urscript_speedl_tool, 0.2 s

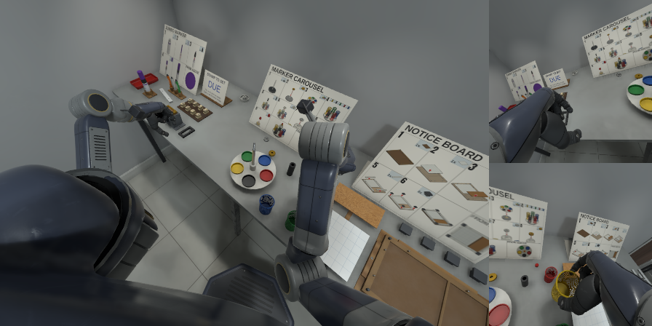R 219 420 306, -8 97 24, 95 0 30, 32, tips 15 13 124, 15 76 125, 6 45 63, -10 42 56, -22 42 51. L -272 454 493, 26 96 8, -34 17 -93, 22, tips 15 -21 125, 15 -73 126, 7 -43 74, -10 -40 66, -22 -39 60. Base. Camera 680, 0 81 59, 100 0 0

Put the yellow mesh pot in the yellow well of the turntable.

speedl(in_tool([0.173, -0.161, 0.015, 0.04, 0.00, -0.23]), a=5) # right
rq_move(210) # right
set_thumb([0.000, 0.000, 0.000]) # right
set_index([0.000, 0.000, 0.000]) # right
set_middle([0.000, 0.000, 0.000]) # right
set_ring([0.000, 0.000, 0.000]) # right
set_little([0.000, 0.000, 0.000]) # right
speedl(in_tool([0.000, 0.000, 0.000, 0.00, 0.00, 0.00]), a=5) # left
rq_move(194) # left
set_thumb([0.000, 0.000, 0.000]) # left
set_index([0.000, 0.000, 0.000]) # left
set_middle([0.000, 0.000, 0.000]) # left
set_ring([0.000, 0.000, 0.000]) # left
set_little([0.000, 0.000, 0.000]) # left
set_base([0.000, 0.000, 0.00])
